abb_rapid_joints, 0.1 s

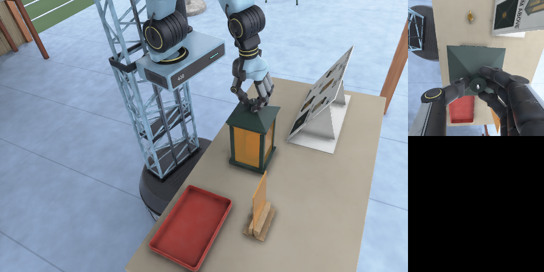R joints -4 10 -9 136 6 31 -24, 503 -27 285, 7 2 -100, 97 24 7, 30, tips 0 -24 175, 30 15 175, 0 30 179, -30 16 175. Torso joints 530. Camera 993 -726 927, -54 49 -68, 74 67 -10
MoveAbsJ [-4.3,9.7,-9.3,135.7,5.8,30.8,-23.6], vmax, fine, tool0;
g_MoveTo 30.2;
Set_thumb [0.0,-23.7,175.0];
Set_index [30.3,14.7,175.1];
Set_middle [0.0,29.7,179.0];
Set_ring [-30.3,16.4,175.4];
Set_torso [529.9];

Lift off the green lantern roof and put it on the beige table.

MoveAbsJ [-4.6,8.1,-9.5,135.0,4.9,33.2,-22.7], vmax, fine, tool0;
g_MoveTo 15.1;
Set_thumb [0.0,-7.8,168.6];
Set_index [30.3,14.5,174.8];
Set_middle [0.0,10.6,174.1];
Set_ring [-30.3,15.5,175.5];
